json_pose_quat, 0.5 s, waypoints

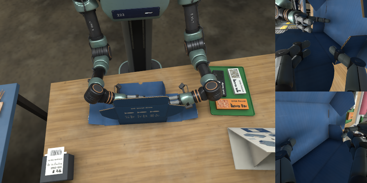R 510 -22 71, 3 77 -64, 1 64 77, 121, tips 0 -70 146, 12 68 147, -12 68 147. L 545 99 111, 13 -92 -38, -3 37 -93, 43, tips 0 28 145, 12 -33 146, -12 -33 146. Base. Camera 853 8 922, -44 -3 -90, 5 100 -5
{"right": {"position": [0.510, -0.022, 0.071], "rotation": [0.011, 0.013, 0.905, 0.426], "gripper": 0.121, "thumb": [0.000, -0.070, 0.146], "index": [0.012, 0.068, 0.147], "middle": [-0.012, 0.068, 0.147]}, "left": {"position": [0.545, 0.099, 0.111], "rotation": [0.046, -0.048, 0.828, -0.557], "gripper": 0.043, "thumb": [0.000, 0.028, 0.145], "index": [0.012, -0.033, 0.146], "middle": [-0.012, -0.033, 0.146]}, "base": [0.000, 0.000, 0.000]}

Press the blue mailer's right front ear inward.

{"right": {"position": [0.509, -0.063, 0.164], "rotation": [-0.028, 0.046, 0.847, 0.529], "gripper": 0.086, "thumb": [0.000, -0.055, 0.146], "index": [0.012, 0.046, 0.147], "middle": [-0.012, 0.046, 0.147]}, "left": {"position": [0.546, 0.100, 0.096], "rotation": [0.038, -0.057, 0.827, -0.558], "gripper": 0.080, "thumb": [0.000, 0.064, 0.144]}}
